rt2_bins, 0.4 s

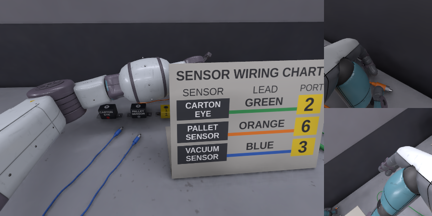R 612 -474 315, 40 73 -55, 85 -52 -8, 119, tips 21 -14 152, 30 130 154, 6 130 155. L 907 -43 17, 49 -34 -80, -56 -83 1, 15, tips 24 -33 133, 26 -83 136, 9 -54 93. Base. Head 6 40. Camera 265 9 382, 77 9 -64, 11 -99 0

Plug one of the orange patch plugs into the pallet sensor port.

0 128 128 128 128 128 128 0 128 128 128 128 128 128 128 128 128 133 124 112 129 129 131 222 128 128 128 128 128 128 128 128 128 128 128 128 128 128
